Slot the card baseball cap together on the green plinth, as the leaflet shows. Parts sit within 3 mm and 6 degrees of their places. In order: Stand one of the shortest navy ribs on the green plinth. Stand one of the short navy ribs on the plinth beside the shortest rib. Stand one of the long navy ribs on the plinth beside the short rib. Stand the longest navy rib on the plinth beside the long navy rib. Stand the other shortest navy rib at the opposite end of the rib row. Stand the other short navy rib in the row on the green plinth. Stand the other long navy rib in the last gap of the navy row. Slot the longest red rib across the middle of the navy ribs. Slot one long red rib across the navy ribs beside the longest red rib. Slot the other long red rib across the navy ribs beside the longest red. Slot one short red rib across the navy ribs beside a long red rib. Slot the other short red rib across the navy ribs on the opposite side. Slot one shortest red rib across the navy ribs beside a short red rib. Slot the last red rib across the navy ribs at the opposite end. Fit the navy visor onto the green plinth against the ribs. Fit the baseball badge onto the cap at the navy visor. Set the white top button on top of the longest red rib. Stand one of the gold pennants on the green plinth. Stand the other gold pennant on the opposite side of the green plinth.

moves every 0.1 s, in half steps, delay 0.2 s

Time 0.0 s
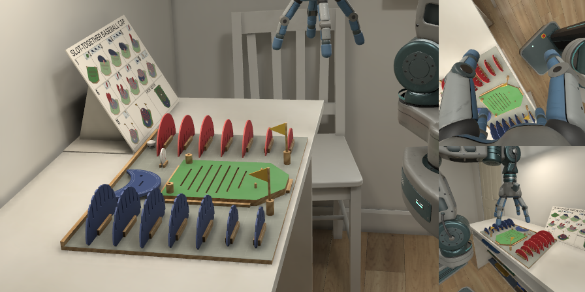C522 R549595648500600500506500400160t500407658i593500658m500593658r407500658e612537613

hold
B501500496
B505500484
B511500468
B516499454
R500500502 B519499443
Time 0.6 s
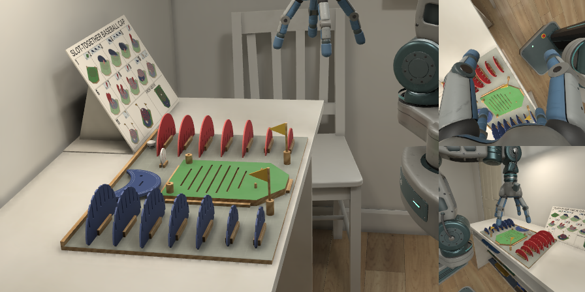C522 R550595651500600500502500400160t500407658i593500658m500593658r407500658e611537613

B521499436
B523499432
B524498430
B523498432
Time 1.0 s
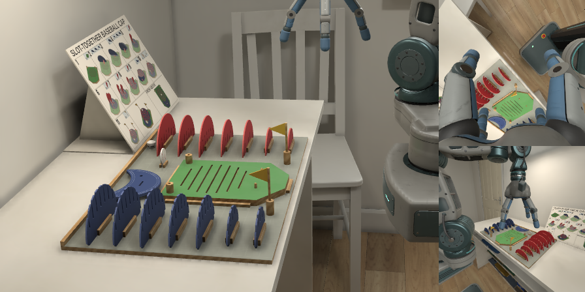C522 R556595665500600500483500402160t500407658i593500658m500593658r407500658e608537616

B521499440
B518499451
B514499461
B509500474
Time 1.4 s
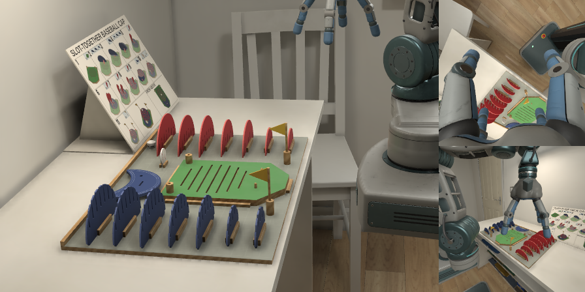C522 R564595677500600500464500407160t500407658i593500658m500593658r407500658e606537619

R500500498 B503500489
R498500498
hold
hold
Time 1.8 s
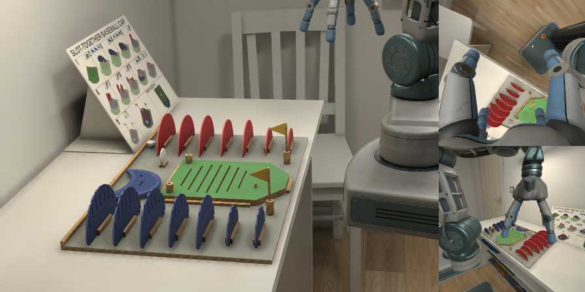C522 R567595680500600500460500409160t500407658i593500658m500593658r407500658e606537620

hold
hold
Re511498507
hold
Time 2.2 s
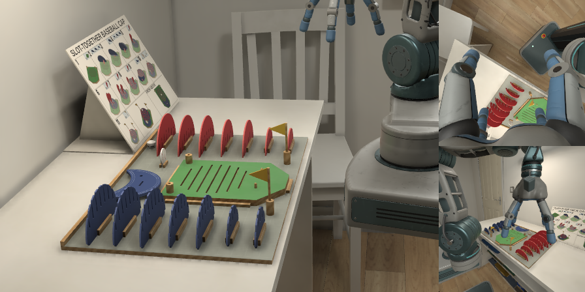C522 R567595680500600500460500408160t500407658i593500658m500593658r407500658e606537620

R500500496500506500500t500512500i488500500m500488500r512500500e517498507
R493502487500514500500e516500503
R486506473500524500500t500511499i489500499m500489499r511500499
R476510458500532500500t500510499i490500499m500490499r510500499
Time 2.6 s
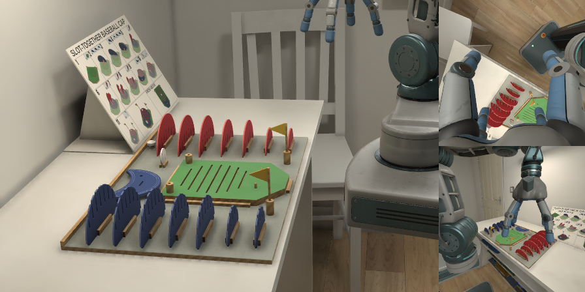C522 R566595679500600500455500411149t500416658i585500658m500585658r415500658e609537621

R467514443500536500500t500512500i489500500m500489500r511500500
R462518427500538500500t500513500i488500500m500488500r512500500
R455522417498538500500t500513500i488500500m500488500r512500500
R451524414498536500500t500512500i488500500m500488500r512500500e518514498
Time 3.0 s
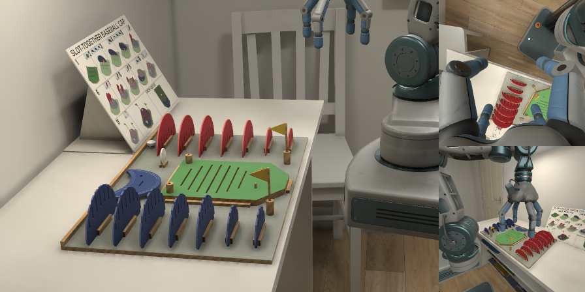C522 R560599667500600501433501425123t500430657i572500658m500572658r428500658e613538618

R451524414498536500500t500512500i488500500m500488500r512500500
R453526414498536500500t500512500i488500500m500488500r512500500
R451526414498536500500t500512500i488500500m500488500r512500500
R451526414498536500500t500512500i488500500m500488500r512500500
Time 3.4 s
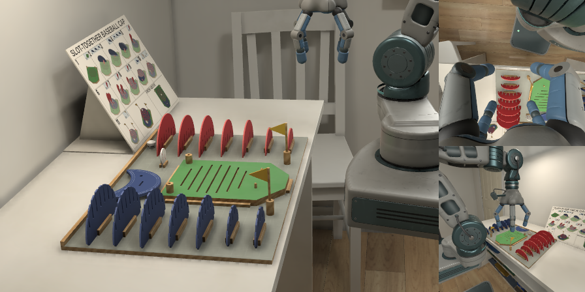C522 R549604648500600500415500447094t500445657i558500658m500558658r442500658e616542620

R451526414498538500500t500512500i488500500m500488500r512500500
R450528412498538500500t500512500i488500500m500488500r512500500
R450526412498536500500t500512500i487500500m500487500r513500500e453490542
R452526412498536502500t500512500i487500500m500487500r513500500e441484537
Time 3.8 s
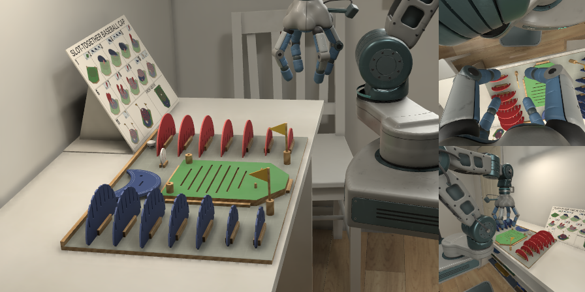C522 R539610629501600501404501473064t500461657i544500658m500544658r456500658e611545629

R453526414498536502500t500512500i487500500m500487500r513500500
R448526412498536500500t500512500i487500500m500487500r513500500
R450528412498538500500t500505500i487500500m500487500r513500500
R450528412498538502500t500505500i494500500m500494500r506500500
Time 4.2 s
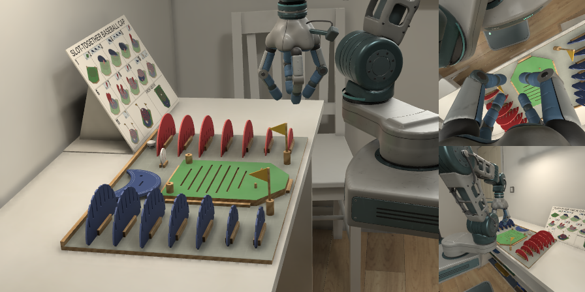C522 R529615610501600501400501500034t500476658i529500658m500529658r471500658e596541635

R452528412498536502500i494500500m500494500r506500500
R450528412498536500500t500506498i493500497m500493497r507500497
R450528412498538500500t500501499i498500499m500498499r502500499
R451530414498538502500t500499500
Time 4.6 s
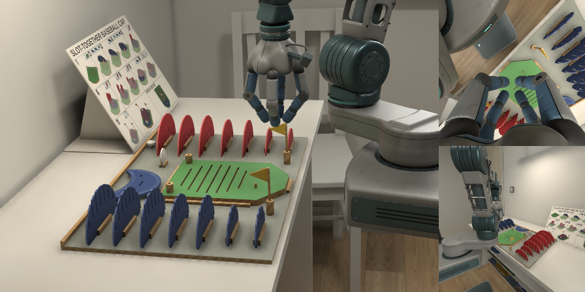C522 R519622592500600501404500528020t500481657i520500657m500520657r480500657e577538629

R451532414498536502500t500498501i501500501m500501501r499500501
R451532414498536500500
R453534414498538500500
R453538416498538502500
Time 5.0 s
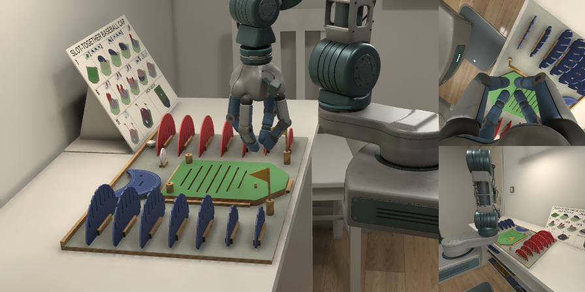C522 R509628573501600501415500553020t500480657i519500657m500519657r481500657e559536616

R455538421498538502500
R460538431498538502500
R467538445498534502500
R477536460498528502500
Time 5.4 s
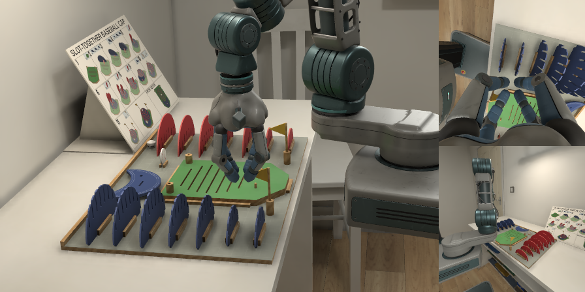C522 R500636556501600501434500575020t500480657i519500657m500519657r481500657e545537600

R484532475498518500500
R493524489500508500500
R498514496
R500506500
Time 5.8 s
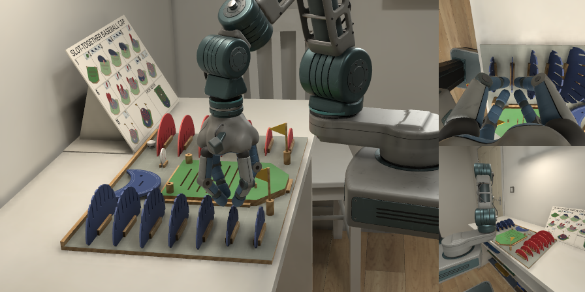C522 R496643550501600500446500584020t500480657i519500657m500519657r481500657e539539592

hold
hold
hold
hold
hold
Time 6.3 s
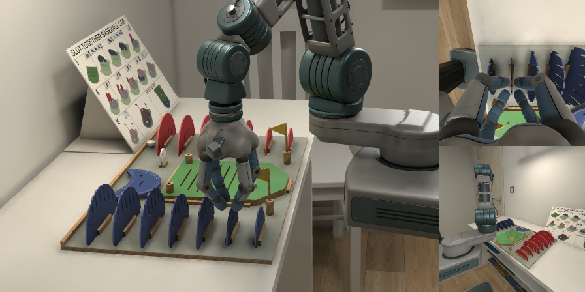C522 R496644550500600500446500584020t500480657i519500657m500519657r481500657e539539592

hold
R500508500
R502516500
R502520502
R502518502
R500512500
R500504500
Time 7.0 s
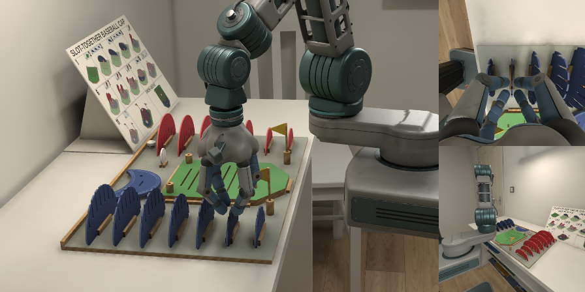C522 R497647550500600500446500584020t500480657i519500657m500519657r481500657e537539591

hold
Rt500505500i495500500m500495500r505500500
hold
Rt500505500i495500500m500495500r505500500
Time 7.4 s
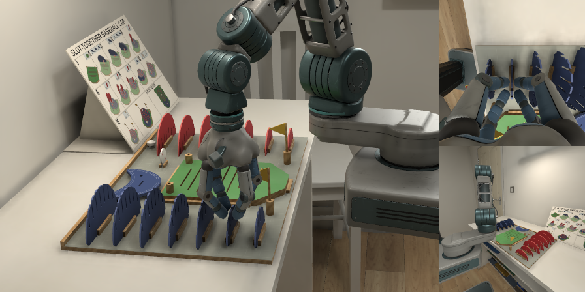C522 R497648550500600500446500584018t500481657i518500657m500518657r482500657e537539591

Rt500505500i495500500m500495500r505500500
Rt500505500i495500500m500495500r505500500
Rt500502499i497500499m500497499r503500499
Rt500506496i490500494m500490494r509500494
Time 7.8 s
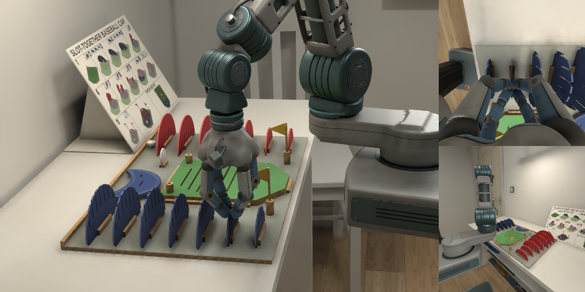C522 R497648550500600500446500584008t500487658i514500658m500514658r486500658e537539591

Rt500510493i484500490m500484490r516500490
R500498500t500511493i482500489m500482489r518500489
R500490500i484500490m500484490r516500490
R500480500t500510495
R500470502r516500491
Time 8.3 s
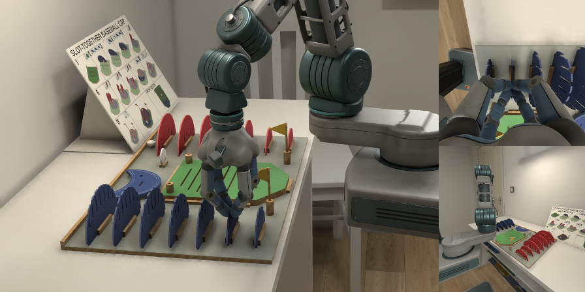C522 R497648550500600500446500584004t500488656i512500657m500512657r488500657e537539591

R500462502
R497448510
R492438521
R487444535
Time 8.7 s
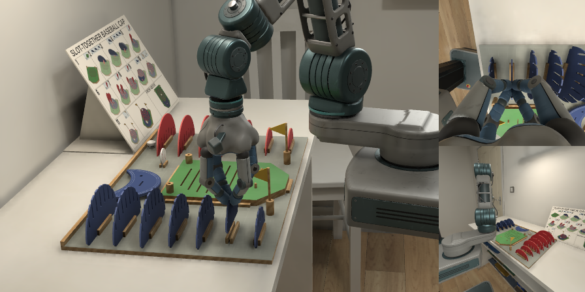C522 R496639551500600500446500584004t500488656i512500656m500512656r488500656e541538595

R480456550502500500500
R472472569
R467486585
R464502593504500500500
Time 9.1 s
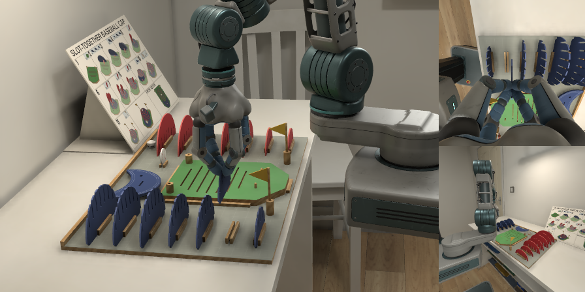C522 R492629562500600501446499584004t500488656i512500656m500512656r488500656e545537602

R464514595e492508529
R464524595
R464528597502500500500
R464530593504500500500
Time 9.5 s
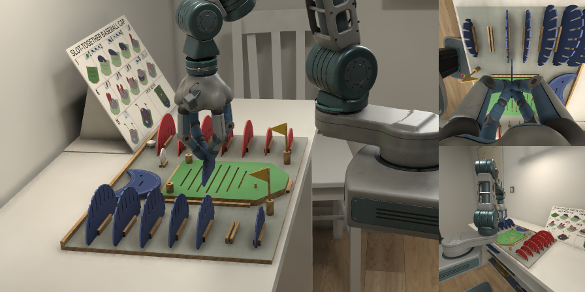C522 R484632582501600502446498584004t500488656i512500656m500512656r488500656e544538608

R464530591
R467528587
R472524577502500500500
R477520560
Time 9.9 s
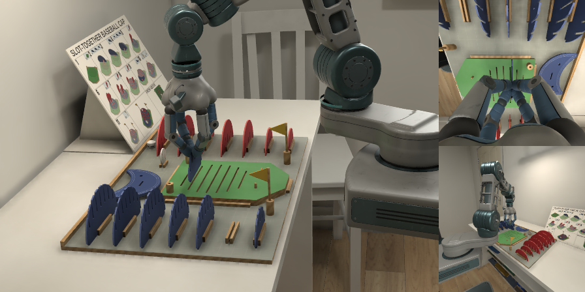C522 R476638602501600504446498584004t500488656i512500656m500512656r488500656e538540613

R482518548502500502500
R488516529
R495514510
R498510500
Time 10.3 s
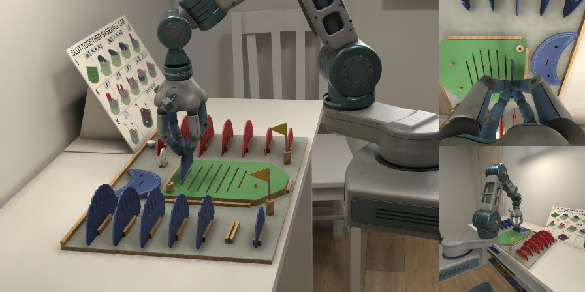C522 R472642613501600505445497584004t500488656i512500656m500512656r488500656e534542615

hold
hold
hold
hold
hold
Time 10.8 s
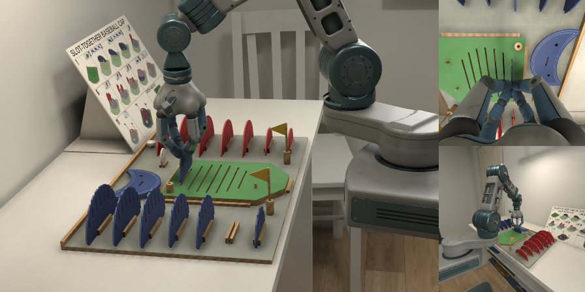C522 R472643613501600505445496584004t500488656i512500656m500512656r488500656e534542615

hold
R502502502
R502504502
hold
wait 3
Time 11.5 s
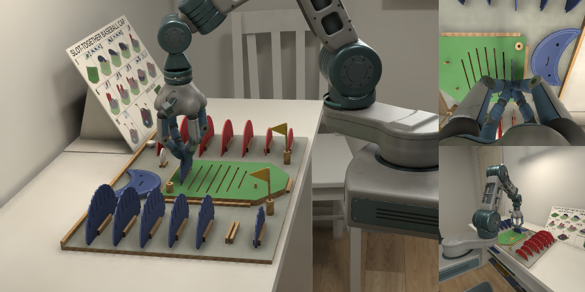C522 R472644613501600505445496584004t500488656i512500656m500512656r488500656e534542615

hold
hold
hold
R498500498
hold
R498500498
R500500498
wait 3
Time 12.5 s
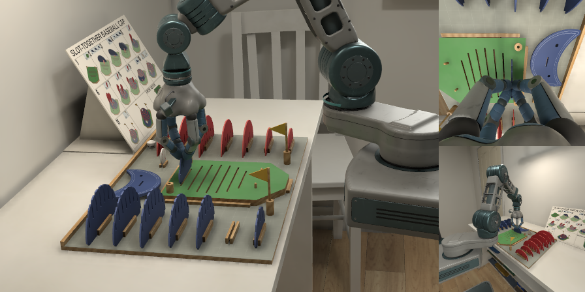C522 R472644612501600505445496584004t500488656i512500656m500512656r488500656e533542615

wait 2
R500502500
R500506500
hold
R500504500
hold
R502502502
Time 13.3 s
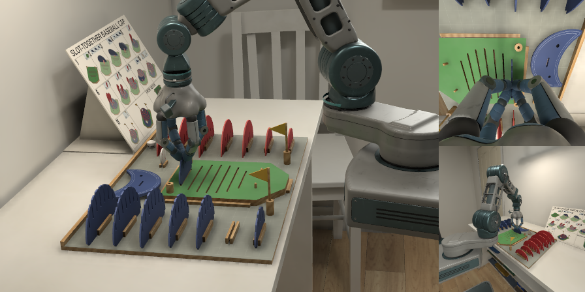C522 R472645612501600505445496584004t500488656i512500656m500512656r488500656e533543615

R502504500
R500504500498500500500
R500504500496500500500
R500504504494500502500
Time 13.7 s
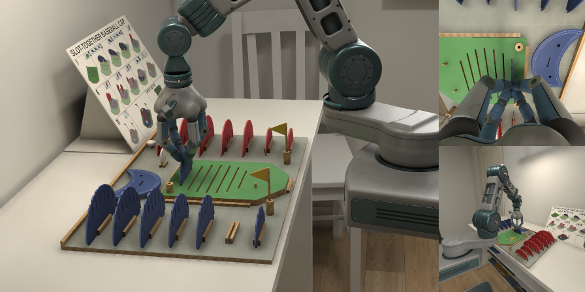C522 R472646612501600505445496584004t500488656i512500656m500512656r488500656e533543615

R500504504494500502500
R500502504494500501500
hold
hold
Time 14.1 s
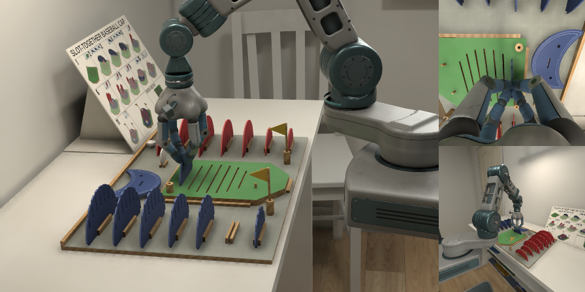C522 R472647613500600501445499584004t500488656i512500656m500512656r488500656e533543617

hold
Rt500505498i492500496m500492496r508500496
Rt500501500i501500500m500501500r500500501
Rt500498500i502500500m500502500r498500500
Rt500496500i504500500m500504500r496500500
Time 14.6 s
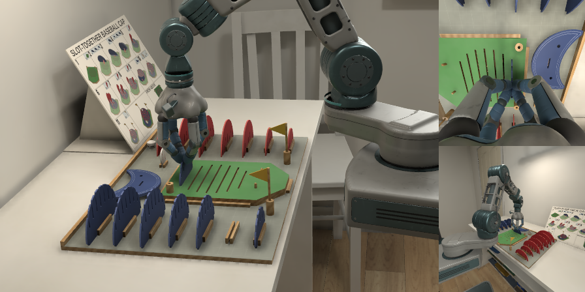C522 R472647613500600500445500584005t500488657i512500657m500512657r488500657e533543617

hold
hold
Rt500498500m500502500r498500500
Rt500498500i502500500r498500500
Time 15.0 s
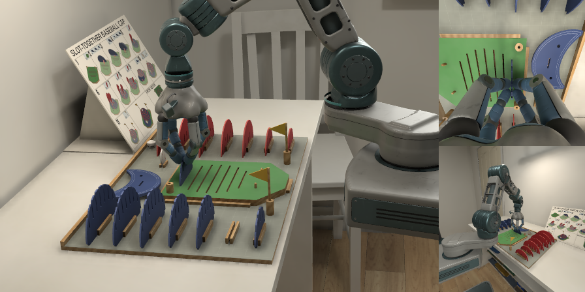C522 R472647613500600500445500584013t500484657i516500657m500516657r484500657e533543617

Rm500502500
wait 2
R500498500t500499501i501500501m500501501r499500501
R500494500
R500492500r499500500
R500490500
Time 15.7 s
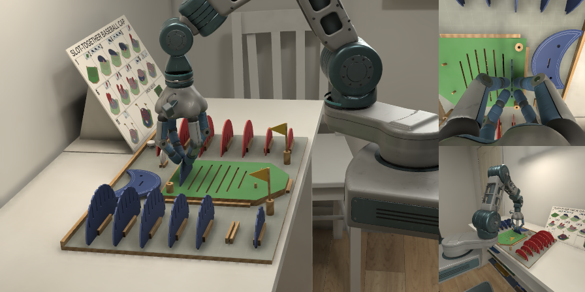C522 R472646613500600500445500584019t500481658i519500658m500519658r481500658e533543617

R500490500
R500488498
R501486492
R500486480
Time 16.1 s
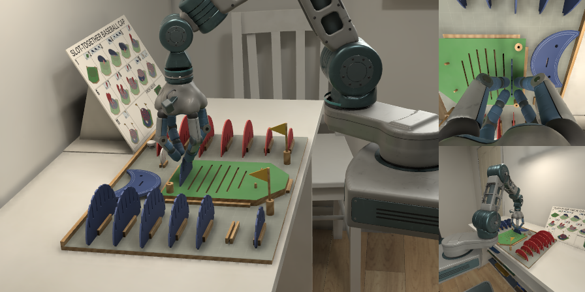C522 R472644613500600500445500584019t500481658i519500658m500519658r481500657e534542617

R498488458
R497488438
R499488420
R498490408
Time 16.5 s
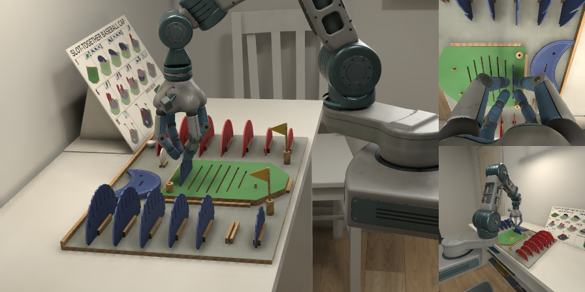C522 R472641605500600500445500584019t500481658i519500658m500519658r481500657e535541614

R498492400
R497494398
R499494398
R498496402
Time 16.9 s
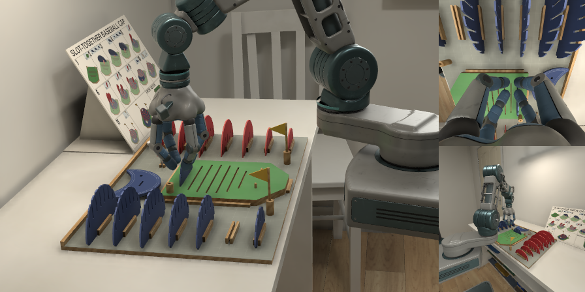C522 R472639584500600500445500584019t500481658i519500658m500519658r481500657e532541605

R496496410
R497498420
R498498434
R500502448e488510477
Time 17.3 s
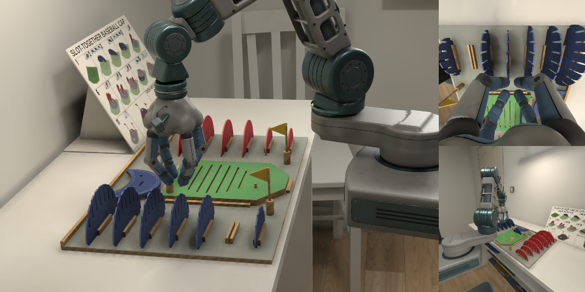C522 R471638564500600500445500584019t500481658i519500658m500519658r481500657e529542595

R499506468
R499508486
R499506494
hold
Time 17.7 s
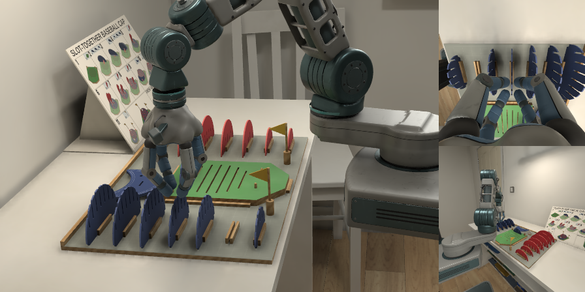C522 R471639556500600500445500584019t500481658i519500658m500519658r481500657e527544591

R500500502500502500500
hold
R500500500500500500500
hold
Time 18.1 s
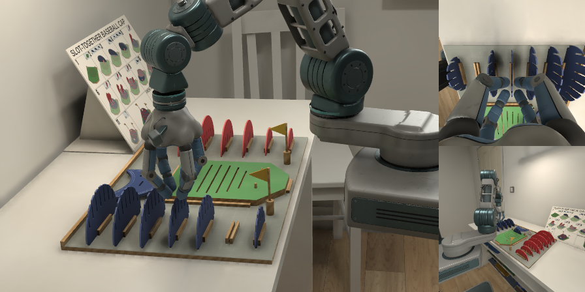C522 R471640556500600500446500584019t500481658i519500658m500519658r481500657e527544590

R500508500
R500516502
R500520502
R500518500
R500510500
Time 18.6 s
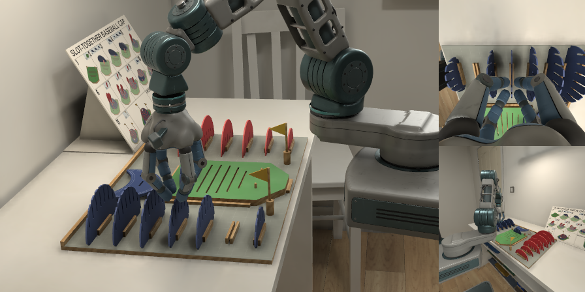C522 R471642556500600500446500584019t500481658i519500658m500519658r481500657e526544590

hold
hold
R500500500t500506500i494500500m500494500r504500501
hold
Rt500506499i494500499m500494499r505500500
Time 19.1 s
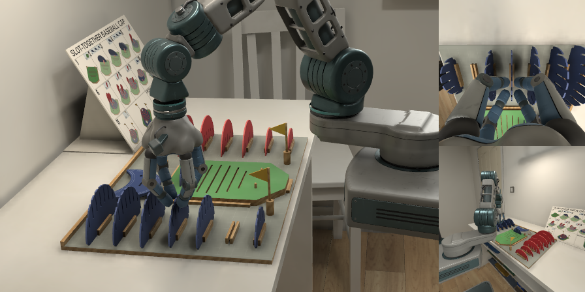C522 R471644556500600500446500584019t500481658i519500658m500519658r481500657e525545590

Rt500506499i494500499m500494499r506500499
Rt500501499i499500499m500499499r506500499
Rt500502499i498500499m500498499r502500499
Rt500506496i491500495m500491495r508500495
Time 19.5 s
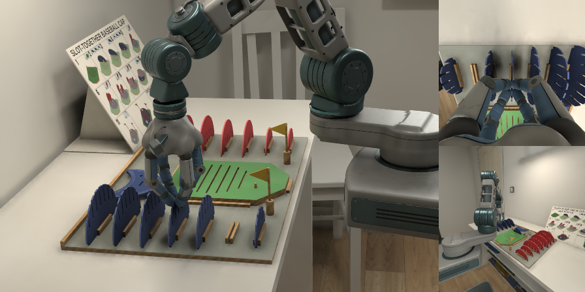C522 R471644556500600500446500584008t500487658i514500658m500514658r486500658e525545590

Rt500511495i484500492m500484492r514500492
Rt500513493i481500489m500481489r518500490
Rt500512494
R500494500m500483490r516500491
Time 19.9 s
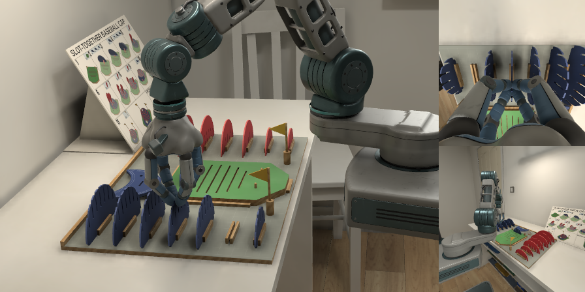C522 R471644556500600500446500584004t500488657i512500657m500512657r488500657e525545590

R500486500
R500480504t500511494
R503476510
R504478526
R506484546
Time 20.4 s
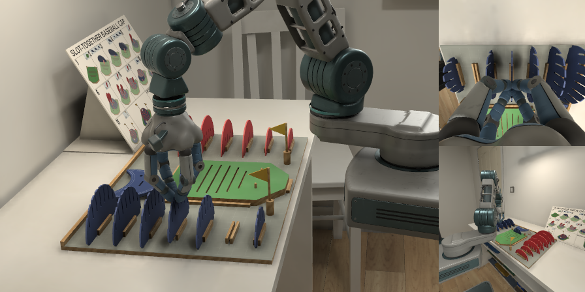C522 R471641556500600500446500584004t500489657i512500657m500512657r488500657e527544591

R508488568502500500500
R509492584
R510494595502500498500
R513496601504500498500
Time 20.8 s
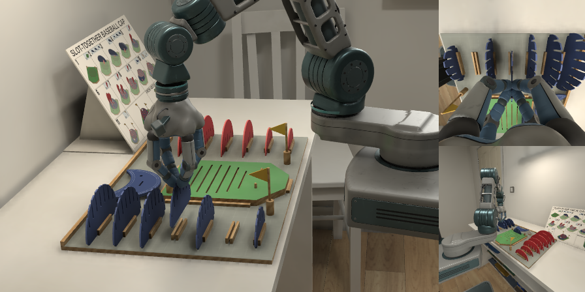C522 R473637568500600501446499584004t500489657i512500657m500512657r488500657e532541599

R513498601
R513500601504500500500
R510500597504500500500
R509500586504500500500
